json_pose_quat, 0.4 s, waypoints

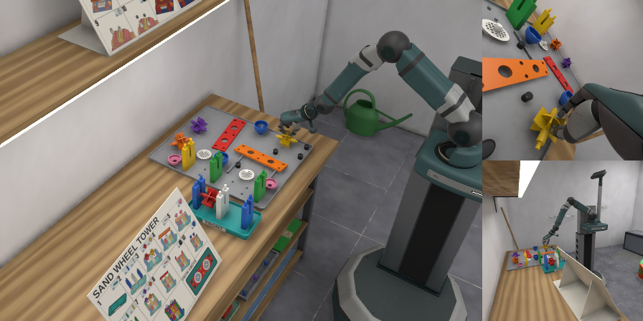R 41 -617 69, -19 -14 -97, 21 -97 10, 9, tips 15 30 124, 15 63 126, 6 44 74. Base. Camera 1517 78 1332, -64 -39 -66, -55 84 3
{"arm": {"position": [0.041, -0.617, 0.069], "rotation": [0.061, 0.988, 0.098, -0.101], "gripper": 0.009, "thumb": [0.015, 0.030, 0.124], "index": [0.015, 0.063, 0.126], "middle": [0.006, 0.044, 0.074]}, "base": [0.000, 0.000, 0.000]}

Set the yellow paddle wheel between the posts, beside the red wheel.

{"arm": {"position": [0.041, -0.618, 0.063], "rotation": [0.062, 0.988, 0.098, -0.101], "thumb": [0.016, 0.029, 0.124], "index": [0.015, 0.064, 0.125], "middle": [0.006, 0.043, 0.075]}}
